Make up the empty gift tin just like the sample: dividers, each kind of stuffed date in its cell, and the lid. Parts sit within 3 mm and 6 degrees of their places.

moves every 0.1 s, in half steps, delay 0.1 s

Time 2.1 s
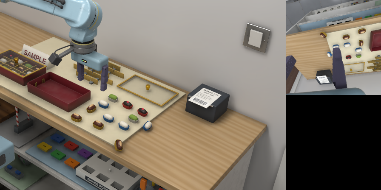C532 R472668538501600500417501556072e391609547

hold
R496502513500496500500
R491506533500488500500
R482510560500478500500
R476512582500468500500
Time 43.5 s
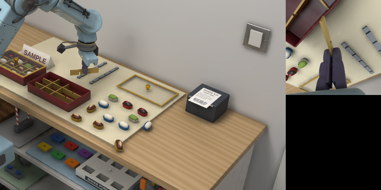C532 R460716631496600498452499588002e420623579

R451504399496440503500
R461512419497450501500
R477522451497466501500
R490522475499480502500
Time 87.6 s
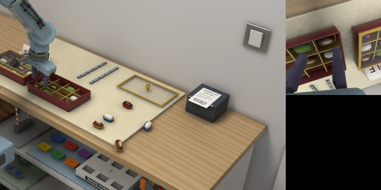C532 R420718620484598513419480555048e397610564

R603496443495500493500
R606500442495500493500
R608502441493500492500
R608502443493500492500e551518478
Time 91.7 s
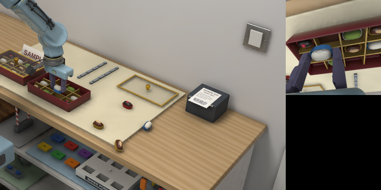C532 R437719608501600501418500557041e398610564

hold
hold
hold
R502518501
R502534501
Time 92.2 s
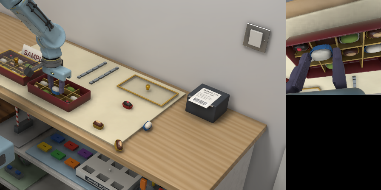C532 R436720608501600501418500557041e398611564

R499532502
R498518499500500500503
R500508500
hold
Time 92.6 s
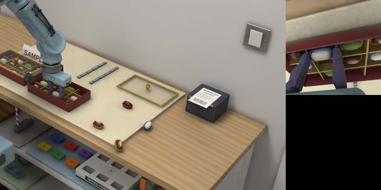C532 R436726608500600501418500557043e404613566

hold
R500500500
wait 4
R501476498500500500504
R507456495
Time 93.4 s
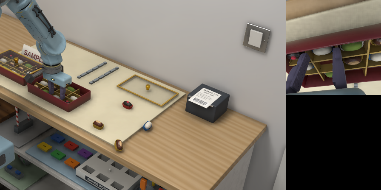C532 R436727608500600501418500557044e404613566

R532452471
R564464446
R583480429500498500500
R591494422e540512464
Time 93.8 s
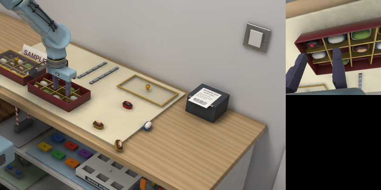C532 R446717600501600501418500557048e400611560

R596500417
R596502417500498500500
R588504425
R580512432
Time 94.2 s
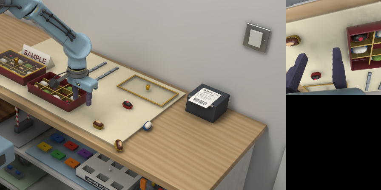C532 R464717585501600501417500555048e408614554

R553522455
R530528475
R512518490
R504506497
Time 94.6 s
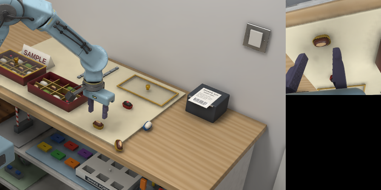C532 R477721574501600501417500555048e417618549

hold
R499500502500498500500
hold
hold
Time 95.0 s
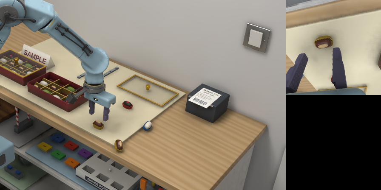C532 R477722574501600501416500554048e418619549

R499516502500498500500
R498532504500496500500
R501536503500496500500
R500532500
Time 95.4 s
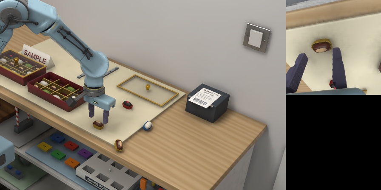C532 R477726575501600501415500553048e420620549

R501524498
R504516497500500500492
hold
R503500499
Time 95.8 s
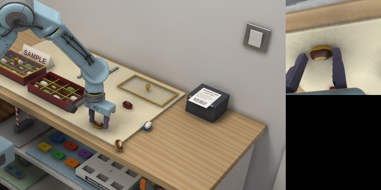C532 R477731574501600501415500552041e424622549

hold
hold
hold
R500478500
R498454504
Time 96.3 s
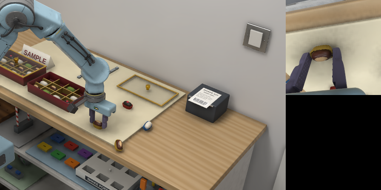C532 R478730574501600501415500552040e423621549

R489434523497502496500
R479436548495502493500
R466456579492502489500
R456482601491504487500
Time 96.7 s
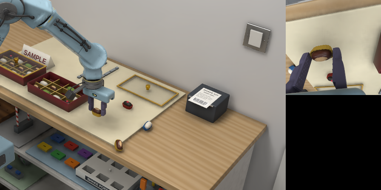C532 R474717581505600498416505553040e412616555

R450498612491504487500
R450500612493504488500e488498552
R454504604492504489500
R461512590494502490500
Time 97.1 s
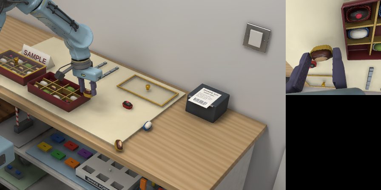C532 R465716602513599493418515555040e409614564

R472522562495502493500
R484528532495502496500
R495520515499500497500
R498508504
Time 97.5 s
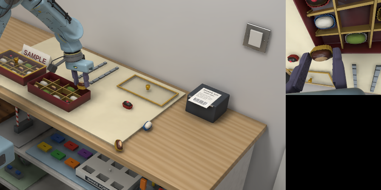C532 R458720616518598488420522556040e410616574

hold
hold
R500512500500498500500
R499522497500496500500
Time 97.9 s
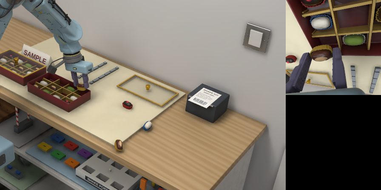C532 R458721617519598488420522555040e411617574

R499524497
R498516499500498500503
R499510502
R500504500
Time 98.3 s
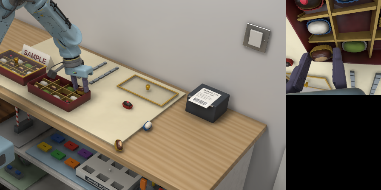C532 R457726617519598489419522554041e413618576

hold
hold
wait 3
R500480500499500502505
R507460499501502503500
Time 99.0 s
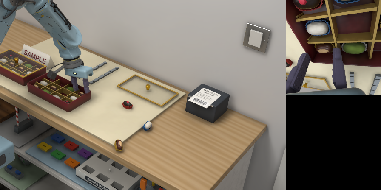C532 R457726617519598489418522553043e413618576

R532454493505502504500
R562464488505502507500
R588480483507500512500
R603492481509500513500
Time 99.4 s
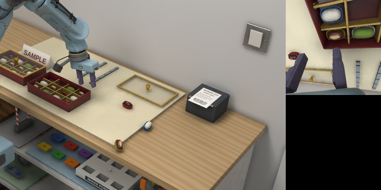C532 R467717615515599491418517555048e416619571

R611500478510502512500e579542474
R606502478508502511500e578548476
R595508479508502511500
R581514484507502508500
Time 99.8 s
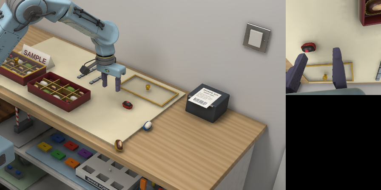C532 R490717610505600497418506556048e433628566

R556522489505502507500
R529526494
R512518499502500501500
hold
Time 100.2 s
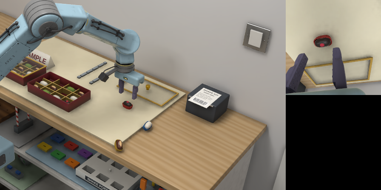C532 R500721608501600500418500557048e439634565

hold
hold
R499516502
R498532504
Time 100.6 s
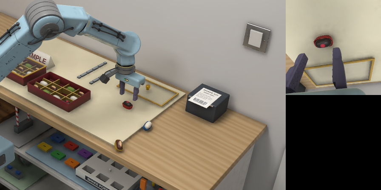C532 R500722609501600501418500557048e440635565

R499538502
R501532498
R502522496
R503516499500500500492
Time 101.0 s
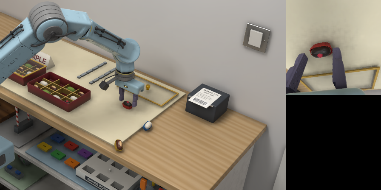C532 R500730609501600501418500557048e443638566

R503508499
R503502499
hold
hold
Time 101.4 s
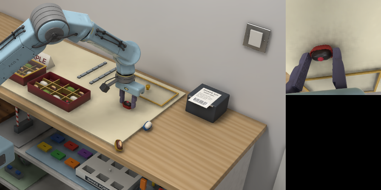C532 R501731609501600501418500557041e443638566

hold
R500476500
R495450502
R472434511501500503500
R445436522504500506500
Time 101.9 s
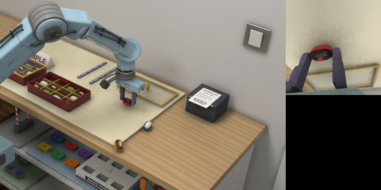C532 R500724609501600501418500557041e439634566

R413458538505500507500e452458494
R391484547505500507500
R382498552506500510500
R377498552506500510500
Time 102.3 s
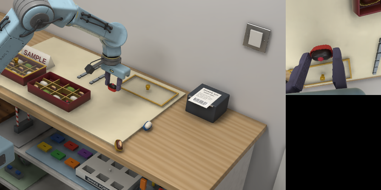C532 R480716617495600505418493557041e428625566

R382500547505500509500
R383500550505498507500
R379500553507498508500
R381500549506500510500
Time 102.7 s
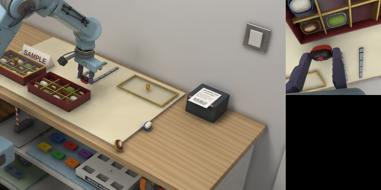C532 R453716628489599509419486556041e417619569

R388500548505500509500e470486512
R404502542505500507500
R427512531504500506500
R456518518503500504500
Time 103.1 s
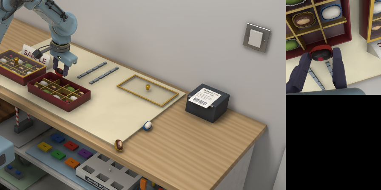C532 R432716636484598513420480556041e412617571

R480512510
hold
R500500500
hold
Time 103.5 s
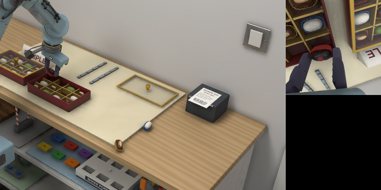C532 R426719639482597514420478556041e411617573

hold
hold
R500512500
R498524499
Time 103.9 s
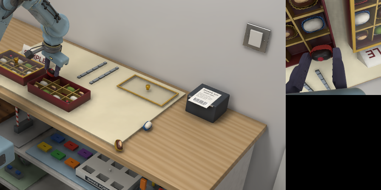C532 R426719639482597514420478556041e412617573

R498524499499498502500
R500516500500498500503
R500510500500500500500
R500504500
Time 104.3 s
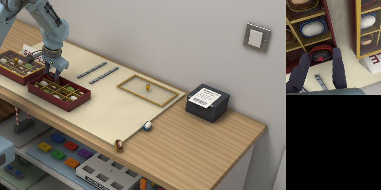C532 R425724639482597513420477555044e415619575

hold
hold
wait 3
R512484493498506499505
R531468482496514500500
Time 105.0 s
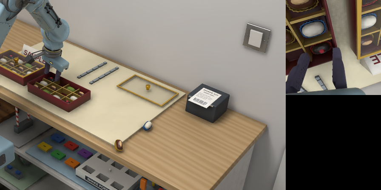C532 R427723638482598513421478557044e414618574

R562474463492526503500
R590488448489536504500
R607498441487540505500
R611500436486542506500
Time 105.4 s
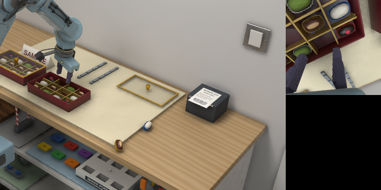C532 R445719628483598510437481576049e416618570

R615500433488542507500
R615500431488542507500e554530480
R616500434487544509500
R616502434488544510500
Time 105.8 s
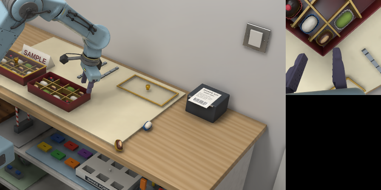C532 R470719614479598506466487593049e427625566

R611502436490542511500
R611500436490542511500
R615500436491544514500
R613500437494544513500
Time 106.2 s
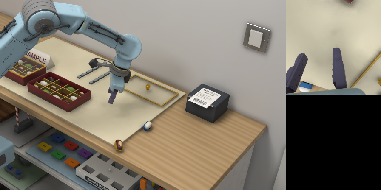C532 R492719602474596507495492600049e437632565

R601502442495538511500
R595502446497536512500
R584504456497532510500
R569504462498526508500
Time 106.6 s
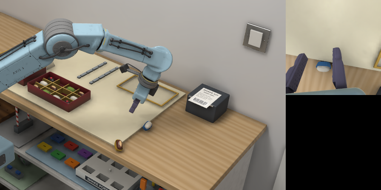C532 R516719588467594512527497596049e455653563

R560504469498522508500
R554508471501520507500
R539522479502516505500
R523532489501512503500
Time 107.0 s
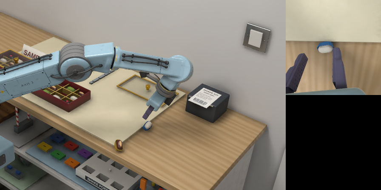C532 R526721582464592516540499592049e463667562

R511524496499506502500
hold
hold
hold
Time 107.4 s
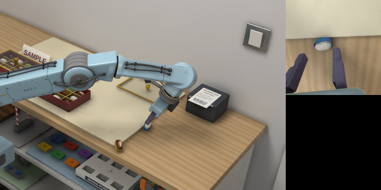C532 R528724581464592517544500590049e466674562

hold
R496514503504498500500
R493530505506498501500
R492534503
R493528501
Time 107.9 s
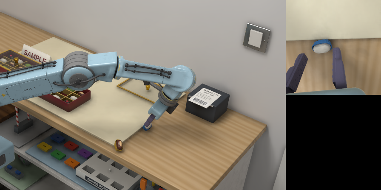C532 R528728582463591519543498590049e466673561

R494520499
R496516500500500500492
R496508498
hold
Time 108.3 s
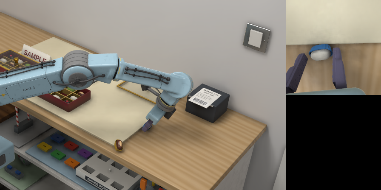C532 R526733582463591520543498590047e465672560

hold
hold
hold
R500476500
R496452500498496499500
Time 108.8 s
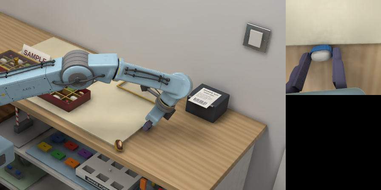C532 R526733582463591520543498590041e465671560

R478432509497482492500e474440503
R458428522495468487500e454406507
R440452531494464486500
R431482538495466487500
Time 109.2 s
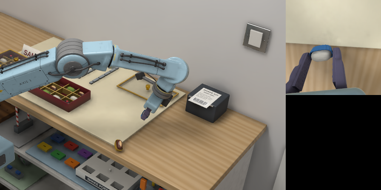C532 R521720584466593514531497595041e460660561

R424496541496468485500
R412496549497464483500
R400498554498458481500
R394500558500454482500
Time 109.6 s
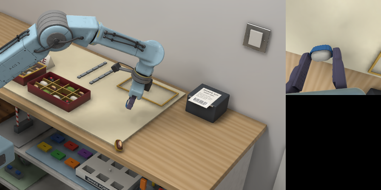C532 R502718595477597502501498600041e441635565

R394500558501456480500e424436510
R393500561503454479500
R393498561505454480500
R394500562506456483500
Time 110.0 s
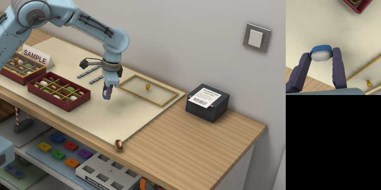C532 R481718606490599499471498596041e428625566

R393500564508456484500
R392498563511454483500
R392498563511454483500
R401500559511458486500
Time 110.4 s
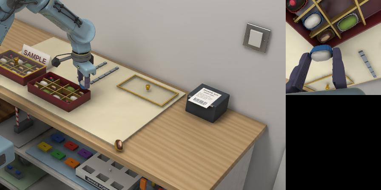C532 R455717621505600505436499577041e408615570

R412504553512462488500
R437512538511472492500
R459518525507482495500
R480512513504490497500
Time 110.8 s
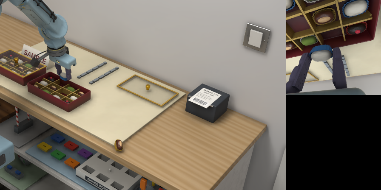C532 R439718630510598514420500560041e402613571

hold
hold
hold
R501504498
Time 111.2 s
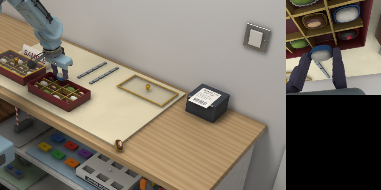C532 R436720632511598516418500557041e402613572

R501518498
R500532500500498500500
R500530500
R500520500500498500503
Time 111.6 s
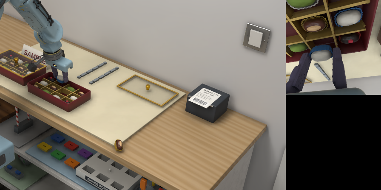C532 R436723632511598516417500556041e404614573

hold
R500504500
hold
hold
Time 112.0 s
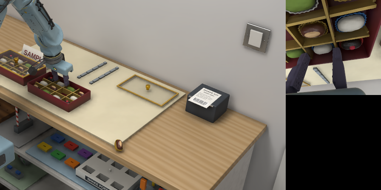C532 R436726632510598516417499556044e406615575

hold
R502478496497504501490e493494483
R508458488495512502500
R533462458490530502500
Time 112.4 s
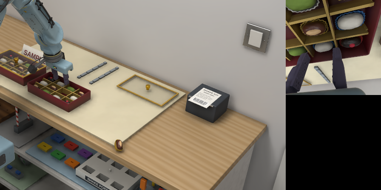C532 R437722630511598514419500559037e404614572

R558480430484548506500
R571490412480560508500
R572496406480564510500
R576500403479566512500
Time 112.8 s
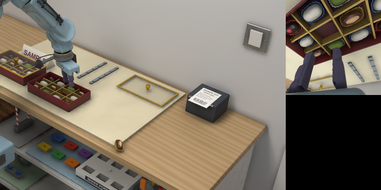C532 R451719613507600497450506586034e405614569

R576502403480566515500
R576502403482568518500
R574500407484566519500
R574500407488564521500e571536477
